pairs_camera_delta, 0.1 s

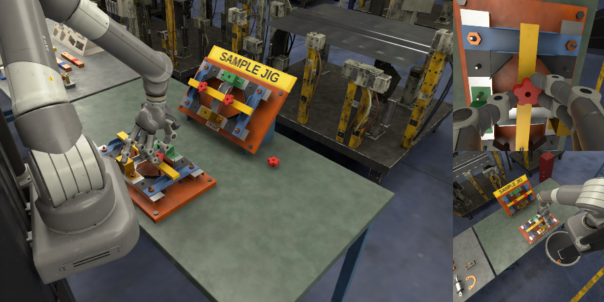R -228 7 1148, -11 85 51, -69 30 -65, 26, tips 0 -27 175, 30 11 178, 0 23 178, -30 96 176. Base. Camera 812, 1 -80 -60

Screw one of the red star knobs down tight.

position x=+2 y=-1 z=+2 rotation rx=-0.2 ry=+15.4 rz=+11.5 grip=-15 thumb thumb_x=+0 thumb_y=+21 thumb_z=-8 index index_x=+0 index_y=-18 index_z=-8 middle middle_x=+0 middle_y=-16 middle_z=-6 ring ring_x=+0 ring_y=+0 ring_z=-1 | base forward=+0 left=+0 turn_left=+0.0
